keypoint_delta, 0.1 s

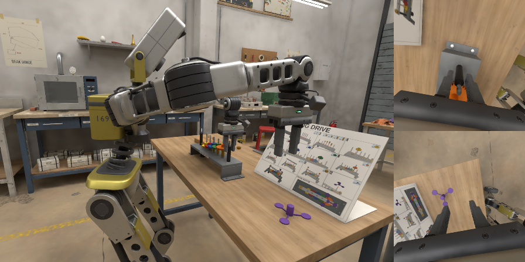R 242 161 513, 0 100 0, -91 0 -41, 43. L 158 278 888, 0 100 0, -91 0 -42, 28. Base. Camera 407, 1 22 98, 100 -2 0

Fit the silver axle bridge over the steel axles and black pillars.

R500500500 L500468500
